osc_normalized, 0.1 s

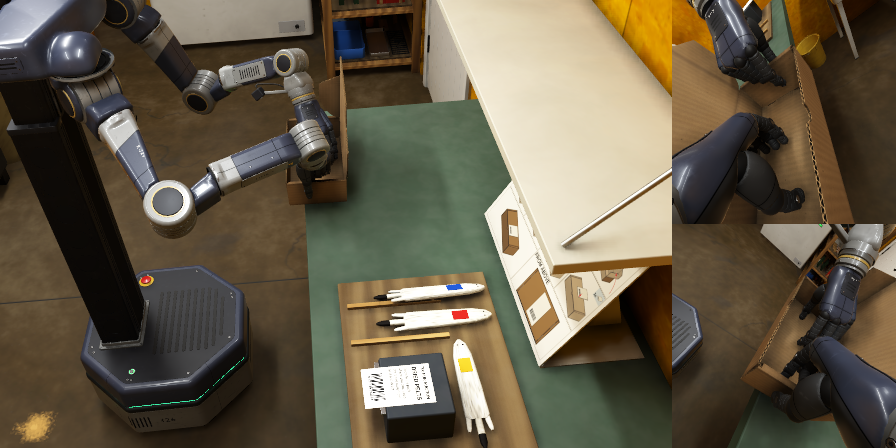R 492 -198 878, 0 -3 -100, 5 100 -3, 5, tips 15 35 124, 15 64 125, 7 45 63, -10 43 56, -22 42 51. L 513 -42 857, 9 1 -100, -26 97 -2, 62, tips 15 -8 124, 21 -85 125, 4 -85 125, -12 -86 121, -28 -88 109. Base. Camera 494 -1429 1870, 3 74 -67, 99 -9 -5

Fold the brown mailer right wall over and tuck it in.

[0.000, 0.000, 0.000, 0.000, 0.000, 0.000, 1.00, 0.000, 0.000, 0.000, 0.001, -0.007, -0.001, 0.000, 0.000, 0.000, 0.000, 0.000, 0.000, 0.000, 0.000, 0.000, 0.000, 0.000, 0.000, 0.000, 0.000, 0.000, -0.28, 0.000, 0.000, 0.000, 0.000, 0.000, 0.000, 0.000, 0.000, 0.000, 0.000, 0.000, 0.000, 0.000, 0.000, 0.000, 0.000, 0.000, 0.000]
